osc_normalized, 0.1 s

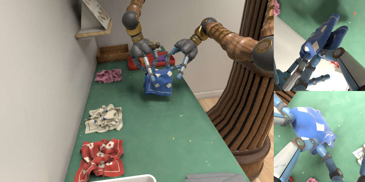R 614 136 208, -26 -1 -96, 96 1 -26, 0, tips 0 -14 181, 146 0 157, 0 3 171, -146 0 157. L 505 135 206, 71 0 -70, -70 -1 -71, 0, tips 0 8 177, 146 0 157, 0 -9 172, -146 0 157. Base. Camera 705 1048 644, -1 -85 -52, -99 7 -10

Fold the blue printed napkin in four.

[-0.001, 0.100, -0.001, 0.000, 0.000, 0.000, 1.00, 0.000, 0.000, 0.000, 0.000, 0.000, 0.000, 0.000, 0.000, 0.000, 0.000, 0.000, 0.000, -0.002, 0.098, 0.002, 0.000, 0.000, 0.000, 1.00, 0.000, 0.000, 0.000, 0.000, 0.000, 0.000, 0.000, 0.000, 0.000, 0.000, 0.000, 0.000, 0.000, 0.000, 0.000]
